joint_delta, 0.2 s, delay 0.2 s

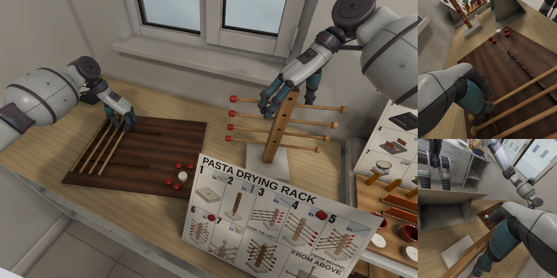R joints 95 31 -62 83 109 -97 -71, 707 -65 307, 0 -1 -100, -57 82 -1, 119, tips 21 -14 152, 30 130 153, 6 130 154. L joints 63 58 -36 70 90 -85 -83, 689 563 75, -2 19 -98, -15 97 19, 17, tips 21 -39 154, 33 -77 154, 9 -77 154. Torso joints 483. Base. Head 17 48. Camera 189 23 685, 64 19 -74, 29 -96 0

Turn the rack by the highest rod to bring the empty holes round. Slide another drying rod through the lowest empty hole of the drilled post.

R494512505520489531547499t500500500i500500500m500499501 L491496498489494510488500i500500500m500501500 B500500500
